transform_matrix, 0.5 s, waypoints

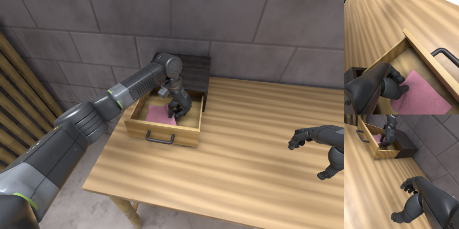R 379 -279 162, -1 0 -100, 88 48 0, 73, tips 15 3 124, 21 90 125, 4 91 125, -12 91 122, -27 91 109. L 563 106 55, 0 39 -92, -1 92 39, 0, tips 21 -34 125, 21 -51 126, 5 -48 125, -12 -47 122, -28 -49 109. Base. Head 11 43. Camera 104 15 556, 67 15 -73, 20 -98 -1
right matrix: -0.475 0.880 -0.006 0.379 0.880 0.475 0.001 -0.279 0.004 -0.005 -1.000 0.162; gripper: 0.073; thumb: 0.015 0.003 0.124; index: 0.021 0.090 0.125; middle: 0.004 0.091 0.125; ring: -0.012 0.091 0.122; little: -0.027 0.091 0.109
left matrix: -1.000 -0.005 0.004 0.563 -0.003 0.922 0.388 0.106 -0.006 0.388 -0.922 0.055; gripper: 0.000; thumb: 0.021 -0.034 0.125; index: 0.021 -0.051 0.126; middle: 0.005 -0.048 0.125; ring: -0.012 -0.047 0.122; little: -0.028 -0.049 0.109
base: 0.000 0.000 0.000
head: 0.200 0.751

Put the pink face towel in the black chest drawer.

right matrix: -0.475 0.880 -0.006 0.379 0.880 0.475 0.000 -0.279 0.003 -0.005 -1.000 0.162; thumb: 0.015 0.004 0.124; index: 0.021 0.091 0.125; ring: -0.012 0.092 0.122; little: -0.027 0.093 0.109
left matrix: -1.000 -0.005 0.005 0.562 -0.003 0.922 0.388 0.097 -0.006 0.388 -0.922 0.055; thumb: 0.021 -0.073 0.105; index: 0.018 -0.028 0.115; middle: 0.005 -0.040 0.120; ring: -0.012 -0.049 0.122; little: -0.029 -0.051 0.109
head: 0.197 0.751
